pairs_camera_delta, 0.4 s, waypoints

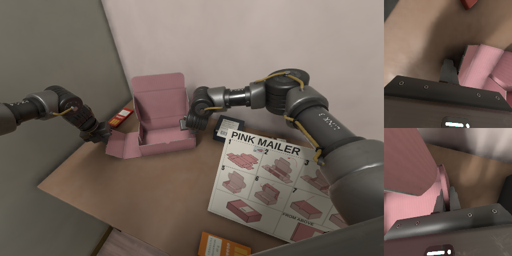R -8 -10 775, -12 10 99, 98 -14 13, 9. L -382 70 740, 16 57 80, 96 -27 0, 0. Base. Camera 593, 0 -70 -72

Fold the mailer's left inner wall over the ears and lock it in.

R: position x=+0 y=+4 z=+8 rotation rx=+2.2 ry=-0.8 rz=-0.7 grip=-9 | L: position x=+40 y=-28 z=-14 rotation rx=+1.9 ry=+11.8 rz=-10.6 grip=+14 | base forward=+0 left=+0 turn_left=+0.0
